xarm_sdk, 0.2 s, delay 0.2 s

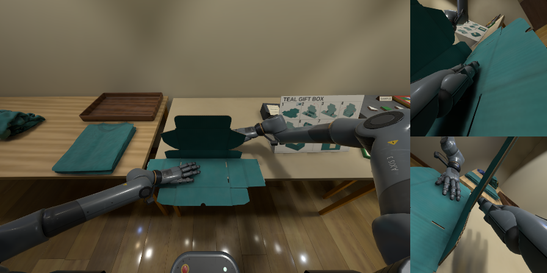R 603 -161 832, 2 30 -95, 9 95 30, 27, tips 60 103 74, 33 140 100, 6 152 102, -22 144 97. L 453 111 735, 17 -29 -94, -43 84 -34, 29, tips 58 -103 74, 33 -144 95, 6 -154 99, -22 -145 96. Base. Head 0 45. Camera 130 0 1379, 71 0 -71, 0 -100 0
right.set_servo_cartesian([603.3, -161.2, 832.0, 162.6, -0.6, 174.8])
right.set_gripper_position(239)
right.move_thumb(59.5, 102.8, 73.8)
right.move_index(33.0, 140.3, 99.8)
right.move_middle(5.6, 152.4, 101.6)
right.move_ring(-21.9, 144.2, 97.4)
left.set_servo_cartesian([453.4, 111.5, 735.0, -160.4, 1.2, -152.6])
left.set_gripper_position(259)
left.move_thumb(58.4, -103.3, 73.9)
left.move_index(33.5, -143.8, 94.7)
left.move_middle(5.6, -154.2, 98.9)
left.move_ring(-21.9, -144.8, 96.4)
base.move(0.0, 0.0, 0.0)
head.move(-0.1, 45.0)

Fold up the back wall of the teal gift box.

right.set_servo_cartesian([545.5, -156.2, 816.7, 164.9, -0.3, 179.4])
right.set_gripper_position(248)
right.move_thumb(61.9, 102.1, 73.4)
right.move_index(33.3, 143.2, 95.5)
right.move_middle(5.6, 153.0, 101.4)
right.move_ring(-21.9, 143.4, 98.0)
left.set_servo_cartesian([450.1, 115.3, 724.6, -163.4, 0.5, -153.0])
left.set_gripper_position(126)
left.move_thumb(57.6, -103.8, 73.5)
left.move_index(32.5, -136.8, 102.7)
left.move_middle(5.6, -146.0, 108.5)
left.move_ring(-21.0, -139.3, 102.4)
